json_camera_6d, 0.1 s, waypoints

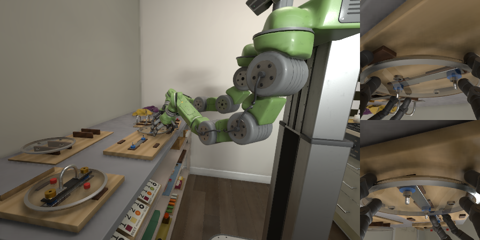R -130 39 1185, -27 89 -36, 90 11 -41, 102, tips 18 -58 147, 18 60 146, -18 59 147, -18 -58 147. L -113 66 1063, -39 69 61, -77 12 -63, 105, tips 18 59 147, 18 -62 146, -18 -59 147, -18 58 147. Base. Camera 344, 3 -98 -22
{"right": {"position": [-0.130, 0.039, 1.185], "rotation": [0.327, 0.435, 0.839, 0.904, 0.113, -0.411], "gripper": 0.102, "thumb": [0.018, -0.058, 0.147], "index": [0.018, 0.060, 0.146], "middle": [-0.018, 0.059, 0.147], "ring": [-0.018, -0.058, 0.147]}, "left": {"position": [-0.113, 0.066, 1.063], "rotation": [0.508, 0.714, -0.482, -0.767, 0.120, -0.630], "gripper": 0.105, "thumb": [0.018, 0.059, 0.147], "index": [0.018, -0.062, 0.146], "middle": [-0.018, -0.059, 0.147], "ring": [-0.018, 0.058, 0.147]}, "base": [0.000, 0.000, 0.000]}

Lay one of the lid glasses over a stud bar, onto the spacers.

{"right": {"position": [-0.131, 0.040, 1.188], "rotation": [0.311, 0.437, 0.844, 0.912, 0.112, -0.395], "gripper": 0.085, "thumb": [0.017, -0.050, 0.147], "index": [0.018, 0.058, 0.147], "middle": [-0.018, 0.059, 0.147], "ring": [-0.018, -0.059, 0.147]}, "left": {"position": [-0.112, 0.069, 1.060], "rotation": [0.494, 0.726, -0.478, -0.776, 0.119, -0.620], "gripper": 0.088, "thumb": [0.017, 0.050, 0.148], "index": [0.018, -0.058, 0.147], "middle": [-0.018, -0.058, 0.147], "ring": [-0.018, 0.058, 0.147]}, "base": [0.000, 0.000, 0.000]}
